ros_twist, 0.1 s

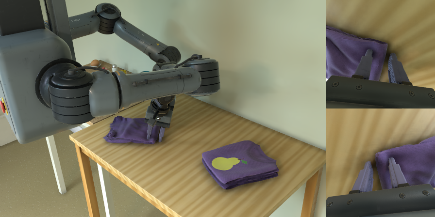R 403 55 22, -11 22 -97, -75 62 23, 35. L 472 138 21, -24 7 -97, 75 -62 -22, 35. Base. Camera -162 -980 777, 45 76 -47, 85 -53 -5

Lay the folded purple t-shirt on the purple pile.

right_twist: {linear: {x: -0.003, y: -0.001, z: -0.006}, angular: {x: 0.00, y: 0.00, z: 0.00}}
right_gripper: {position: 0.035}
left_twist: {linear: {x: 0.000, y: 0.000, z: 0.000}, angular: {x: 0.00, y: 0.00, z: 0.00}}
left_gripper: {position: 0.036}
cmd_vel: {linear: {x: 0.000, y: 0.000}, angular: {z: 0.00}}
